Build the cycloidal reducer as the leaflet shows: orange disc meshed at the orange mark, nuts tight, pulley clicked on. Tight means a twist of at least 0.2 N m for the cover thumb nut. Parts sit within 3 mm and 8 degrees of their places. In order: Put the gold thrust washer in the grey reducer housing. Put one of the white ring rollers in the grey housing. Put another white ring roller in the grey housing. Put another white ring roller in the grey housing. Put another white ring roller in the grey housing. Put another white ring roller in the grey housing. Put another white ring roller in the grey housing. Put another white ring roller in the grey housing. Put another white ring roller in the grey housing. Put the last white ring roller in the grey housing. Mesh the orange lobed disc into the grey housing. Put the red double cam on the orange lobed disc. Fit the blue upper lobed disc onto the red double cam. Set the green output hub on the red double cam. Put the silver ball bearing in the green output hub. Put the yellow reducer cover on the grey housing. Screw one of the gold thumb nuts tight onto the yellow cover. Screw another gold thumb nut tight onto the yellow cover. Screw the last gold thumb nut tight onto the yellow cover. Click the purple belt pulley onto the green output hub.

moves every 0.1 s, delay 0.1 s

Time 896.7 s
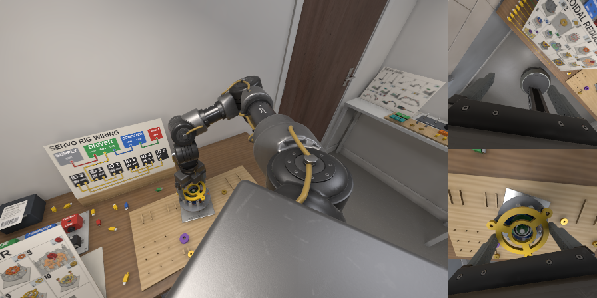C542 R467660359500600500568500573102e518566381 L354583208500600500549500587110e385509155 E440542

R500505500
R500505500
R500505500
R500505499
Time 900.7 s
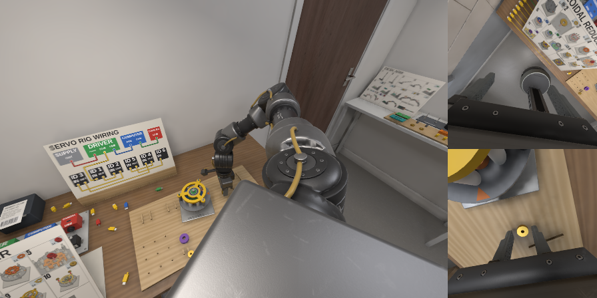C542 R499685376500600500471500596038e542571380 L354582208500600500549500587110e385509155 E440542

R500505500
R500501500500500501500
hold
hold
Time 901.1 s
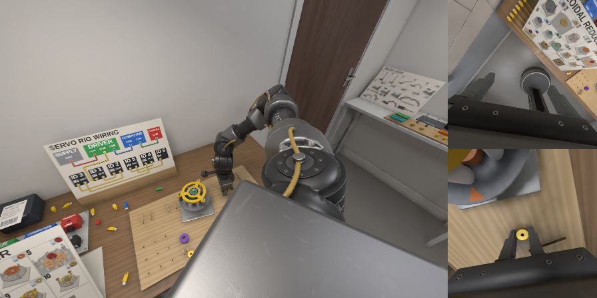C542 R499686376500600500470500596023e542572380 L354582208500600500549500587110e385509155 E440542

hold
R500499500500500500492
R499492500
R497483499500498500500
R491472499500491500500
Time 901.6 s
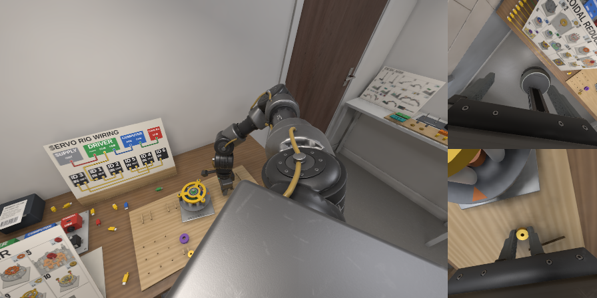C542 R499683376499600500470500595023e543570380 L354582208500600500549500587110e385509155 E440542

R483464499500483499500
R474457499500475499500
R469454499500469499500
R465452498500465500500e479481504
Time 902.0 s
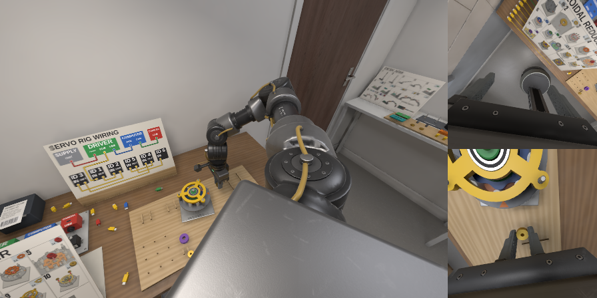C542 R488665375500600500436500577023e541565381 L354582208500600500549500587110e385509155 E440542

R463456498500463500500e473481504
R464474498500464499500e468486503
R466493498500466499500
R473503499500474500500
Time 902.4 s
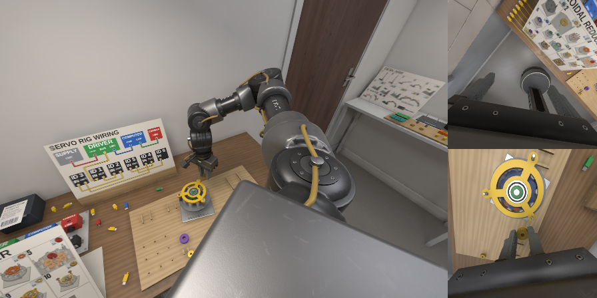C542 R475656374500600500409500542023e528559383 L354582208500600500549500587110e385509155 E440542

R483505499500484500500
R492503500500492501500
hold
R501499500
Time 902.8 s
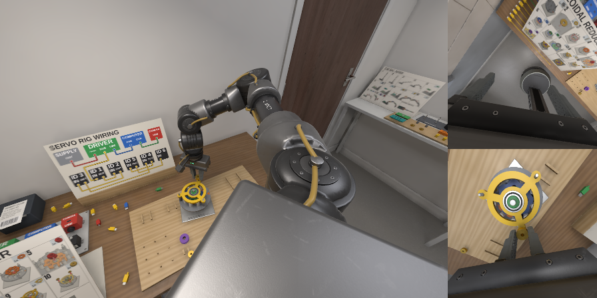C542 R470657374500600500404500528023e524560382 L354582208500600500549500587110e385509155 E440542

hold
hold
hold
R500501499
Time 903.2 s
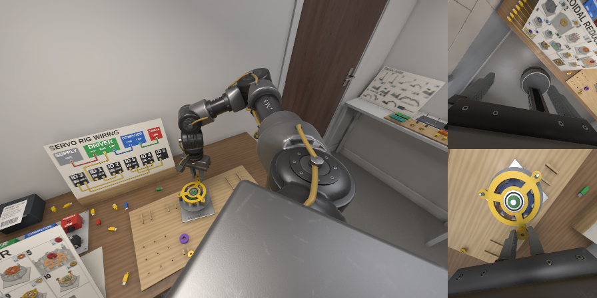C542 R471657374499600500404500528023e524560382 L354582208500600500549500587110e385509155 E440542

R500502499
R501504499
R500504500
R500505500
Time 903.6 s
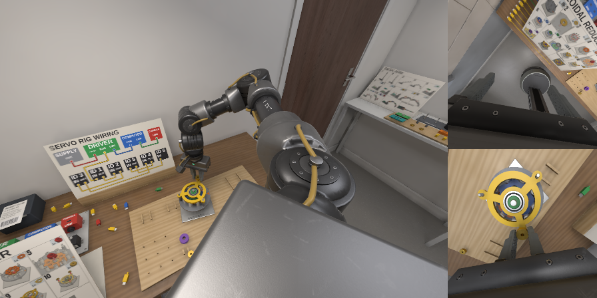C542 R471658374500600500404500528023e524561382 L354582208500600500549500587110e385509155 E440542

R500504500
R500504499
R500503499
hold
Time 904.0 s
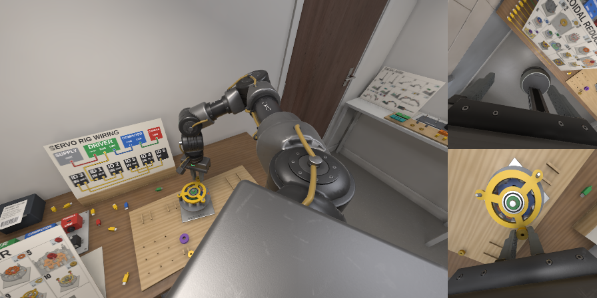C542 R471660374499600500404499528023e523561382 L354582208500600500549500587110e385509155 E440542

hold
hold
R500500499499525500490
R500500499499549500500
R500500499500562500500
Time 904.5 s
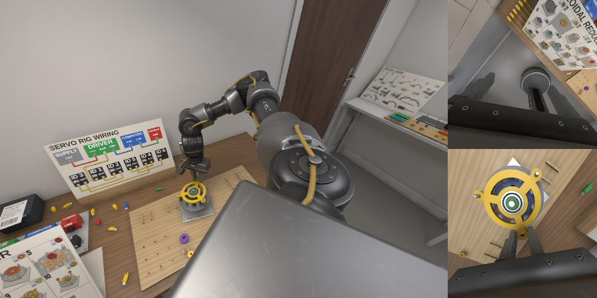C542 R471660374500600500412500548023e524563382 L354582208500600500549500587110e385509155 E440542

R501500499500563500500e501502500
R501500499499564500500
R501500499499563500500
R501500499500563500500
